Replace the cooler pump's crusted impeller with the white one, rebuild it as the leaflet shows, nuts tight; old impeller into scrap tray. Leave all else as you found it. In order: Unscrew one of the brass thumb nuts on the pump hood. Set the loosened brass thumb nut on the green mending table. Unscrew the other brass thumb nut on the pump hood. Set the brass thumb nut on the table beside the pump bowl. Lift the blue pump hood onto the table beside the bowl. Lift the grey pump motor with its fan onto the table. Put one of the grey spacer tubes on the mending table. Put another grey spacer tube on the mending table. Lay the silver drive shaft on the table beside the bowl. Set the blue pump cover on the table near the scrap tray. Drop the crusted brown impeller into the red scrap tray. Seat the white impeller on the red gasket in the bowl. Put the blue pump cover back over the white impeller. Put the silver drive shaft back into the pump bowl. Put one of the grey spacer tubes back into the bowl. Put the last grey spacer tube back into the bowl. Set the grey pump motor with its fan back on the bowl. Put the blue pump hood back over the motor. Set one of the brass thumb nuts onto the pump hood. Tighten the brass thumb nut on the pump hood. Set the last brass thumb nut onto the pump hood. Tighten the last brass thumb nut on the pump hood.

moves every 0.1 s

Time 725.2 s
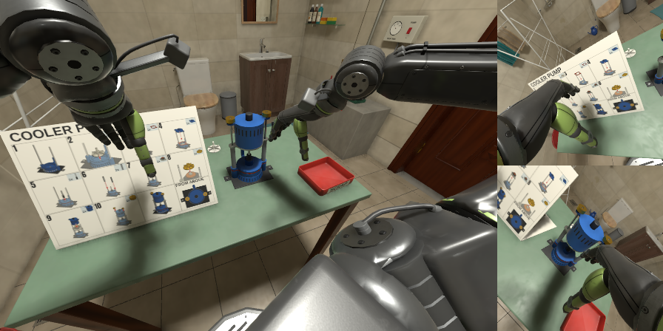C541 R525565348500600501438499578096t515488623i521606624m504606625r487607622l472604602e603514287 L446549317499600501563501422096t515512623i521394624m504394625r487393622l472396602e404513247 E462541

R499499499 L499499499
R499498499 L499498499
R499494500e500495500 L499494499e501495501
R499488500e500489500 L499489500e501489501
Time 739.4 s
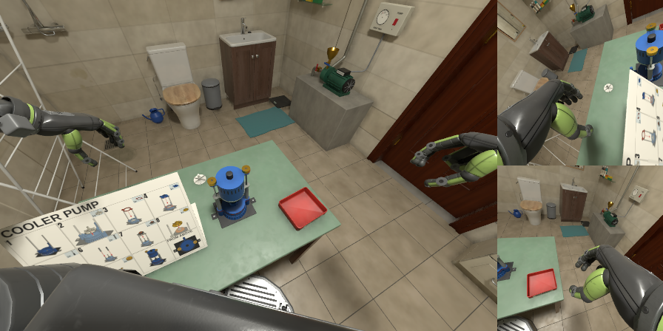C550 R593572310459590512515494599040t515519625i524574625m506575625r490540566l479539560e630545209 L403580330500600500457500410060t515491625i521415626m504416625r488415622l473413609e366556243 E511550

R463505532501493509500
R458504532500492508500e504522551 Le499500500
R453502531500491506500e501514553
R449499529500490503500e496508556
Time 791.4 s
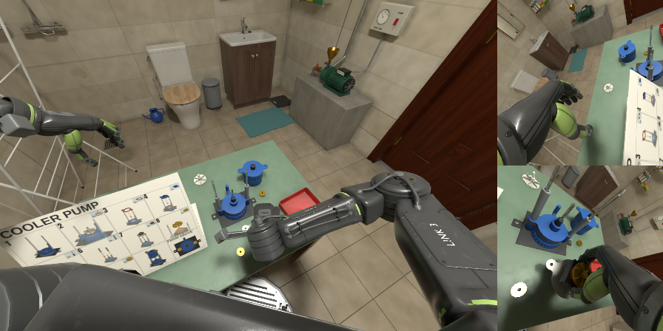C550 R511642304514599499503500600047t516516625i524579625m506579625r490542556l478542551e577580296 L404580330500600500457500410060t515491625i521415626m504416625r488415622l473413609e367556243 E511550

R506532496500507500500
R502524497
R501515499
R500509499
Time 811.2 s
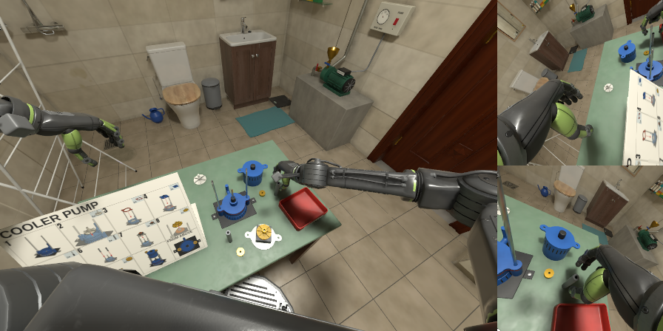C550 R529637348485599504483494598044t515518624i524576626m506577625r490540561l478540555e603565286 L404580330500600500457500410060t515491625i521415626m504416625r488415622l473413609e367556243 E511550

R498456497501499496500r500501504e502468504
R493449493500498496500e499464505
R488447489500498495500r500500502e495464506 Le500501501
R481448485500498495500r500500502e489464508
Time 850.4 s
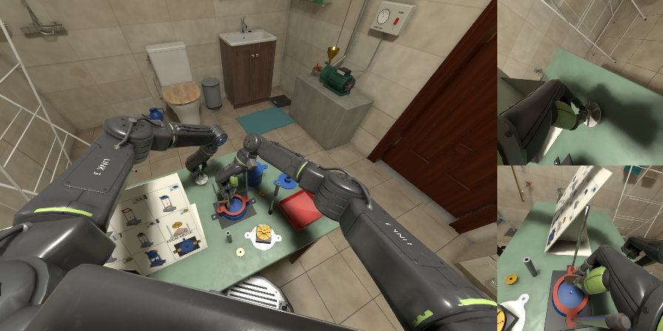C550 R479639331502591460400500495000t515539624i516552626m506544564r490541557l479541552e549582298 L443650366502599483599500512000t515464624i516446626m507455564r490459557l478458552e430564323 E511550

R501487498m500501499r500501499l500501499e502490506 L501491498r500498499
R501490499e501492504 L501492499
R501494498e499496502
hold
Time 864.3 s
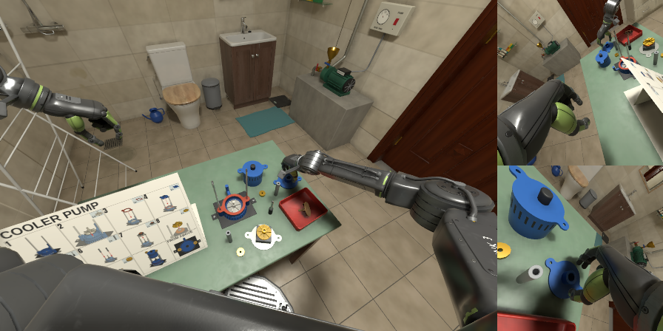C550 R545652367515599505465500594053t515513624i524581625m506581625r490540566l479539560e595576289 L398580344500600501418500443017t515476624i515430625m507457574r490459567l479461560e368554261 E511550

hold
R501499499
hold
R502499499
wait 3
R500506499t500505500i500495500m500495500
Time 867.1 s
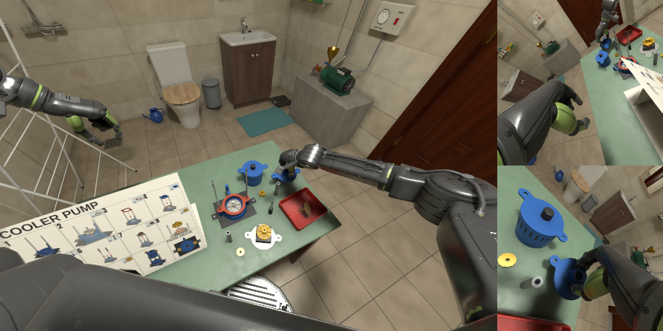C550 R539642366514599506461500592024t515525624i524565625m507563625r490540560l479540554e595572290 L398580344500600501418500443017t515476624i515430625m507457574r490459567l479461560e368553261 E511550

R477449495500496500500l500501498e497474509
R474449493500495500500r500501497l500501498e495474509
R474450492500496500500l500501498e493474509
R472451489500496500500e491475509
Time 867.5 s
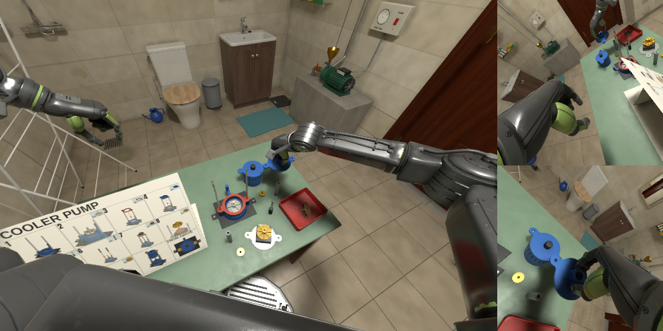C550 R528621364514599508456499590023t515526624i523565625m506563625r490541557l478541552e594561293 L398580344500600501418500443017t515476624i515430625m507457574r490459567l479461560e368554261 E511550

R471454486499496500500r499501499l500501499e490477508
R469455482499496500500e488478508
R467457479500496500500e486477508 Le500499501
R465463475500496500500r500502499e484480508
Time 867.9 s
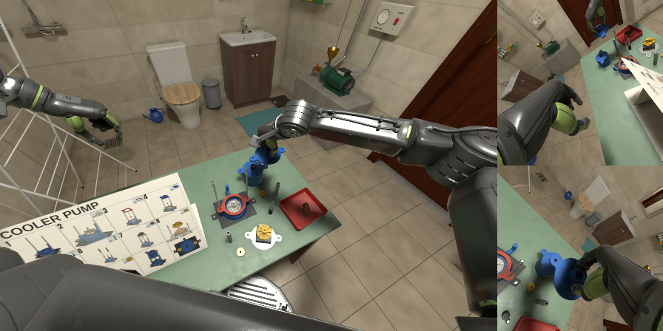C550 R514602356514599508451500587023t515526624i523565625m506563625r490542557l478542551e590551296 L398580344500600501418500443017t515476624i515430625m507457574r490459567l479461560e368553261 E511550

R464468471500496500500e482483508
R463474468500496500500e480485508
R461481464500496500500e474485509
R461487463500496500500
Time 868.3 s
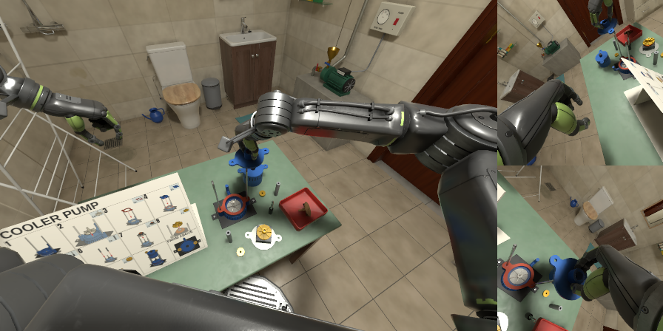C550 R497593342513599509446500584023t515526624i523565625m506563625r490543556l478542551e581544300 L398580344500600501418500443017t515476624i515430625m507457574r490459567l479461560e368553261 E511550

R463491465500497500500
R470497472499498500500
R479501480
R490506489
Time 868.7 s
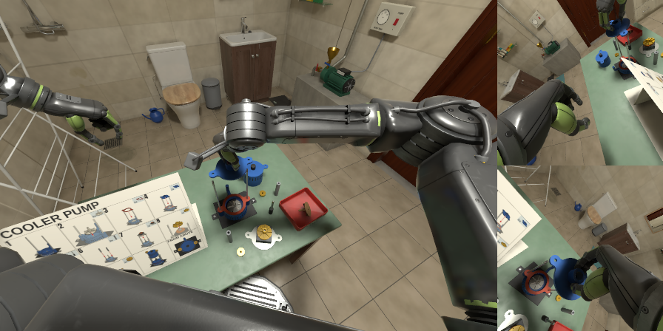C550 R485592332513599509443500582023t515526624i523565625m506563625r490543556l478542551e571542303 L398580344500600501418500443017t515476624i515430625m507457574r490459567l479461560e369553261 E511550

R498510496
R501507499
R501502498
hold
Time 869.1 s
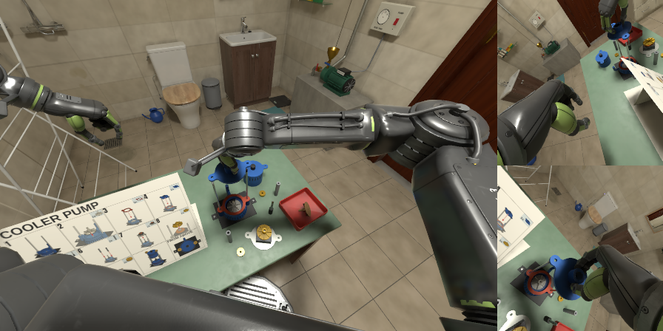C550 R485595331513599508443500582023t515526624i523565625m506563625r490543556l478542551e570544303 L398580344500600501418500443017t515476624i515430625m507457574r490459567l479461560e368553261 E511550

hold
R501499499m500493498l501499501
Ri499492498
hold
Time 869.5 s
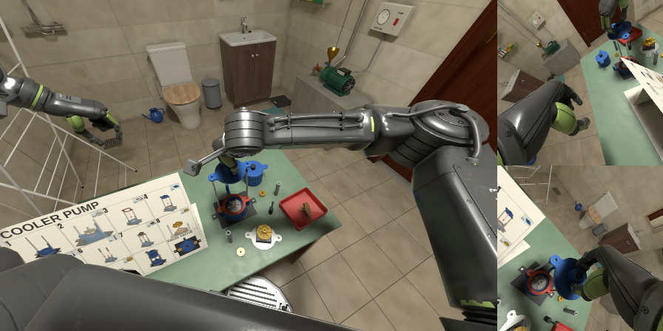C550 R485595332513599508443500582023t515526624i524566625m506563625r490543556l479541552e570544303 L398580344500600501418500443017t515476624i515430625m507457574r490459567l479461560e368553261 E511550

Rl501499501
Ri499491498
Rl501499501
hold
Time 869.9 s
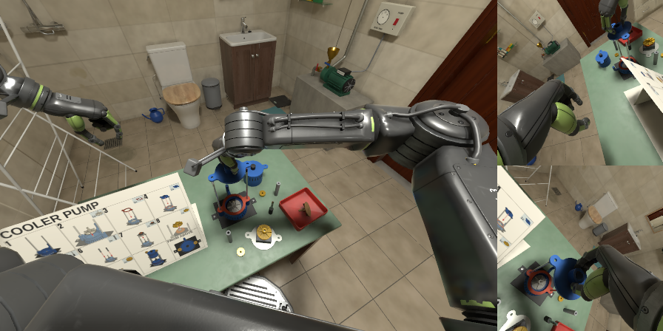C550 R485595332513599508443500582023t515526624i524566626m506563625r490543556l479540552e570544303 L398580344500600501418500443017t515476624i515430625m507457574r490459567l479461560e368553261 E511550

hold
hold
R500504500501501502500
R499510500502502504500
R500511500502502503500
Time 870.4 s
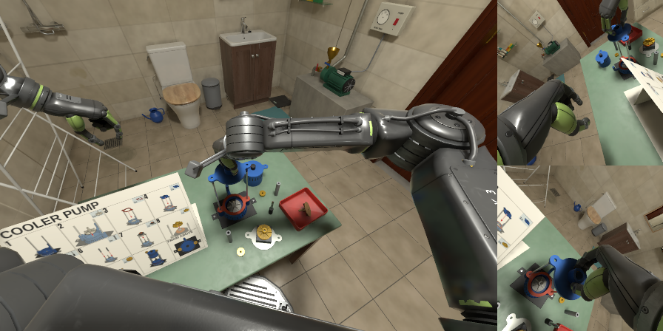C550 R484598332510599509445498583023t515526624i524566626m506563625r490543556l479540552e571546303 L398580344500600501418500443017t515476624i515430625m507457574r490459567l479461560e368553261 E511550

R501509499
R501507499
R500506499
R500504499
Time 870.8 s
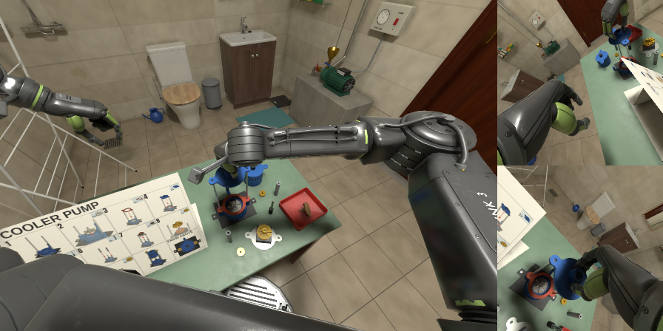C550 R484601332509599510445497584023t515526624i524566626m506563625r490543556l479540552e571549303 L398580344500600501418500443017t515476624i515430625m507457574r490459567l479461560e368553261 E511550

hold
hold
hold
R501506499
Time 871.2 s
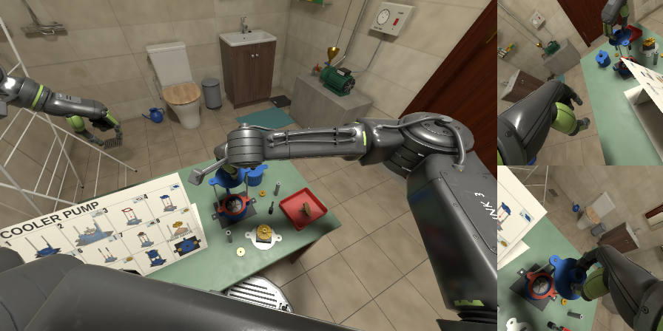C550 R484602332509599510445497584023t515526624i524566626m506563625r490543556l479540552e571549303 L398580344500600501418500443017t515476624i515430625m507457574r490459567l479461560e368553261 E511550

R501515499
R501525499e496511501
R501532499
R501538499
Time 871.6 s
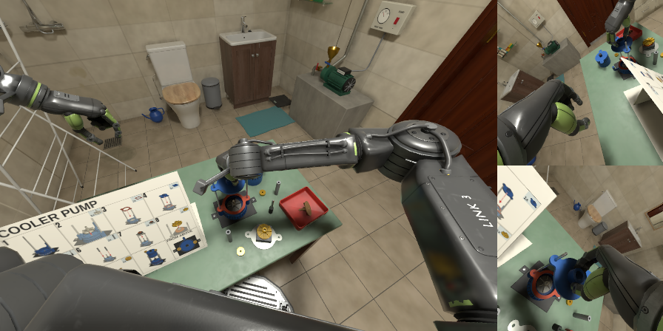C550 R484613332510599510445497584023t515526624i524566626m506563625r490543556l479540552e570553304 L398579344500600501418500443017t515476624i515430625m507457574r490459567l479461560e368553262 E511550

R500542499
R501545499
R501545499e494527496
R500542500e493523496
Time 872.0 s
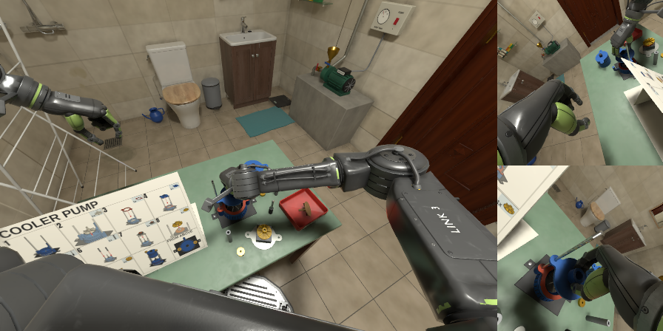C550 R484634332510599510445497584023t515526624i524566626m506563625r490543556l479540552e569566302 L398580344500600501418500443017t515476624i515430625m507457574r490459567l479461560e368554262 E511550

R500538500
R501529499
R500519499
R501513500
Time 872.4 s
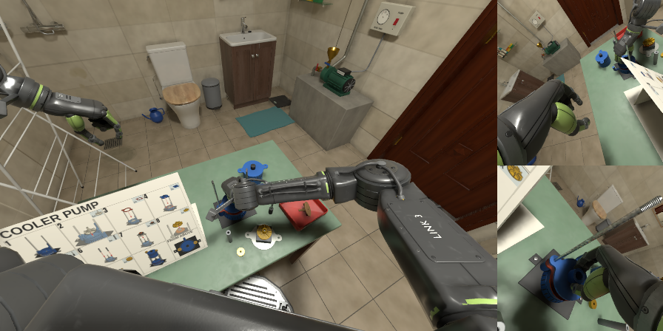C550 R484646332510599510445497583023t515526624i524566626m506563625r490543556l479540552e567574301 L398580344500600501418500443017t515476624i515430625m507457574r490459567l479461560e368553262 E511550

R501509500500501501500
R501504499
R500501499
hold
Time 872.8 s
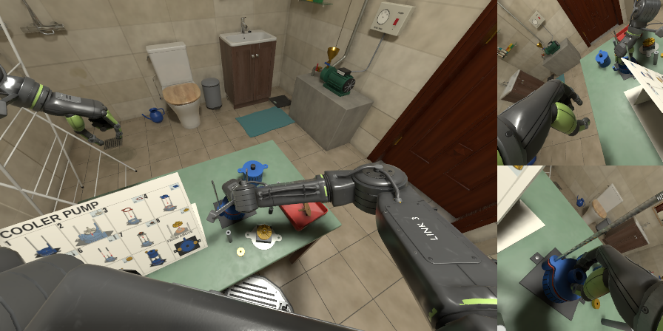C550 R484648332509599510446497584023t515526624i524565626m506563625r490543556l479540552e567577300 L398580344500600501418500443017t515476624i515430625m507457574r490459567l479461560e368553262 E511550

hold
R500498500t501513497i499494498m500495498l500499501
Rt500505499i500498499m500498499
Rt500499500i500501500m500501500l500501500
R501496499t500497500i500503500m500503500l500501500
R501489499t500496500i500506500m500505500
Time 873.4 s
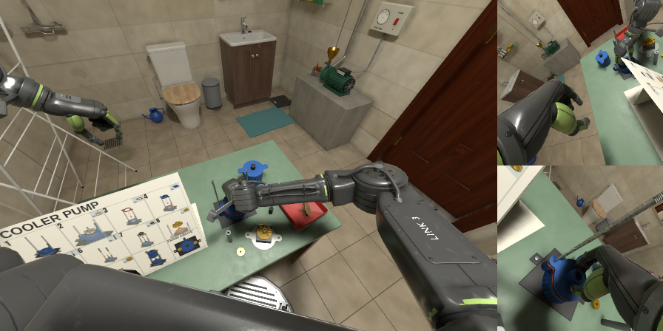C550 R484647332509599510446497584028t514522624i524567626m506565625r490543556l478540553e567576300 L398580344500600501418500443017t515476624i515430625m507457574r490459567l479461560e368553261 E511550

R501483498t500490500i500511500m500513500r500498503l501499502
R501483496t501492500i500509500r500499503l501498503e499487504
R503485491t501497500r500498506l501499505e501489503
R506484481500502500500i500501500r500499503
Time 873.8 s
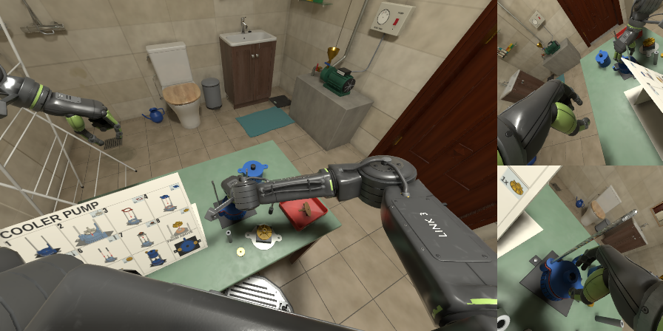C550 R485641330509599510446497584046t515515624i524577626m506577625r490541561l479538557e568572301 L398580344500600501418500443017t515476624i515430625m507457574r490459567l479461560e368553261 E511550

R510482471500504500500l500501503
R516480465500505500500r500500502
R524479464500505500500
R531480473499505500500r500500502l500500501e523489496
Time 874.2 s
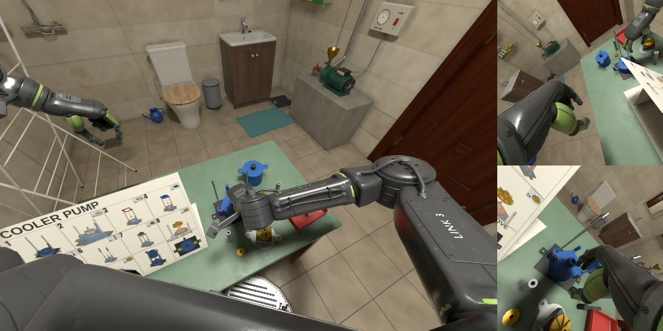C550 R493632316509599509452496588045t515516624i524577626m506577625r490541563l478539559e575571300 L398580344500600501418500443017t515476624i515430625m507457574r490459567l479461560e368553261 E511550

R537483484499505500500r500500502
R542488498499504499500r500500502
R544492511500503499500
R542497521r500499501e538485483
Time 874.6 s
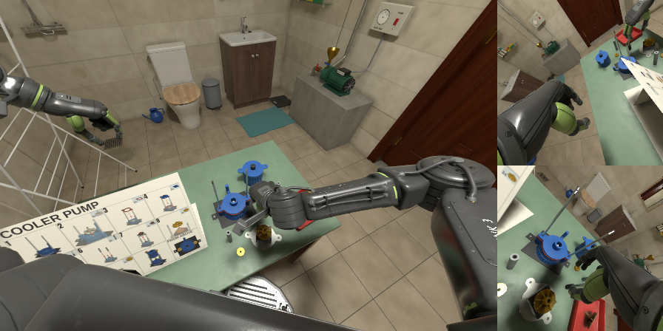C550 R510628317510599509457496590045t515516624i524577626m506577625r490541565l478539559e590566295 L398580344500600501418500443017t515476624i515430625m507457574r490459567l479461560e368553262 E511550

R538501526r500499501e534486483
R529504524e522492487
R520508519
R509510510
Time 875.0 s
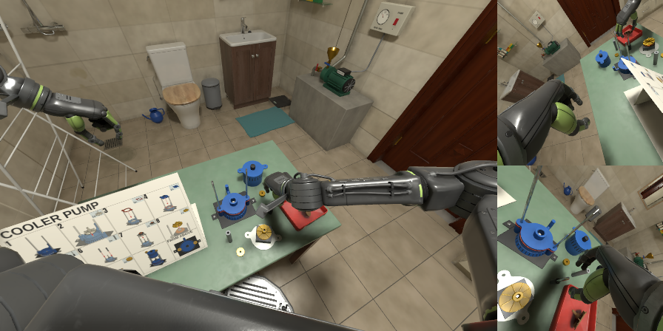C550 R521631327510599508457497590045t515516624i524577626m506577625r490540566l478539559e600562289 L398580344500600501418500443017t515476624i515430625m507457574r490459567l479461560e368553261 E511550

R503512502
R500508499500500501500
hold
hold
hold
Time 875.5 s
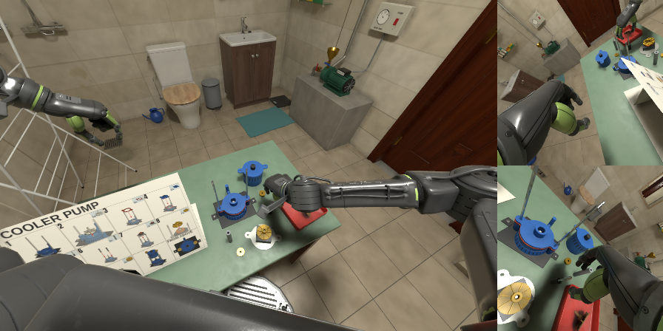C550 R521634327510599508457497590045t515516624i524577626m506577625r490540566l478539559e601565288 L398580344500600501418500443017t515476624i515430625m507457574r490459567l479461560e368553261 E511550

R501505498t500505500i500494500m500495500
R501511497500501499500
R501517497t500505500i500494500m500495500
R501520498t500504500i500494500m500495500
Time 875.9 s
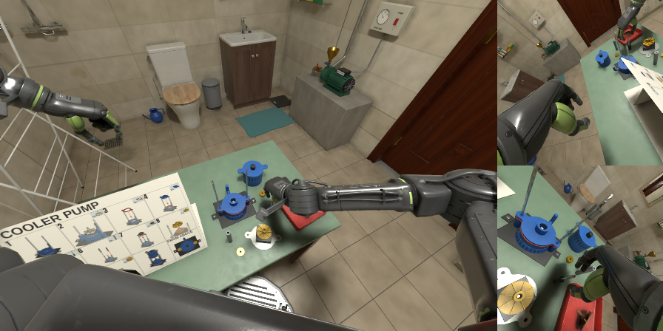C550 R521638327511599508458497591036t515521624i524571626m506572625r490540566l478539559e600568288 L398580344500600501418500443017t515476624i515430625m507457574r490459567l479461560e368553261 E511550

R501522499t500504500i500494500m500495500e496512500
R501523499t500504500i500494500m500495500e495512500
R501524499t500504500i500494500m500495500
R500522499t500504500i500494500m500495500
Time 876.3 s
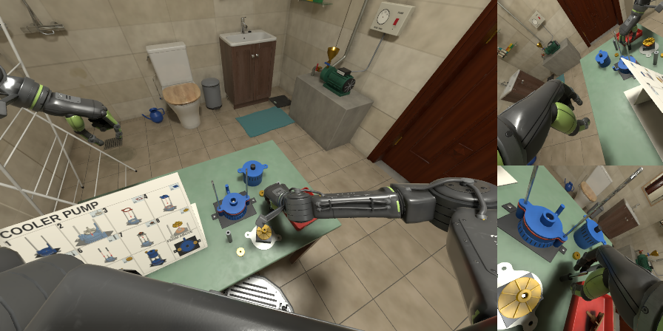C550 R521648327511599508458497591025t515525624i524564626m506566625r490540566l478539559e598573288 L398580344500600501418500443017t515476624i515430625m507457574r490459567l479461560e368553261 E511550

R500520499t500505500i500494500m500495500
R501516499t500505500i500494500m500495500
R501508499t499505500i500499500m500495500
Rt499505500m500495500
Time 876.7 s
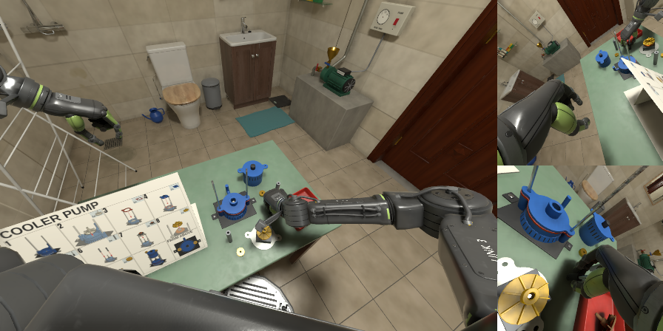C550 R521656327511599508458498591013t515531625i524558626m506560625r490540566l478539559e597578287 L398580344500600501418500443017t515476624i515430625m507457574r490459567l479461560e368553261 E511550

Rt500505500m500495500
R501499499t500503499i499496499m500498499
Rt501509497i499493498m500495497r500500498l501500499
Rt501516494i498490497m500493495r500500497l501500497
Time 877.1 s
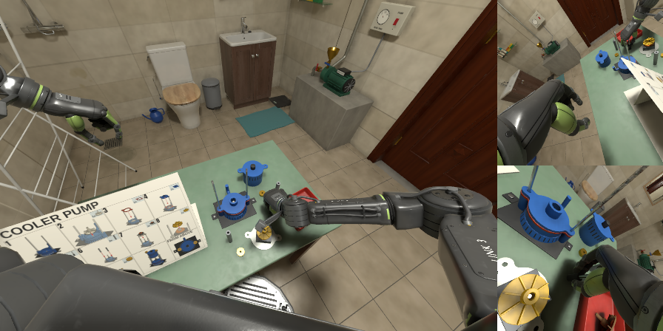C550 R521656327511599508458497591010t515532625i524557625m506558626r490540565l478539559e597578287 L398580344500600501418500443017t515476624i515430625m507457574r490459567l479461560e368553262 E511550

Rt501515495i499493498
Rt501512496i499495498m499495497r500500497l501500497
Rt501511497m499494498r500500497l501501497
hold
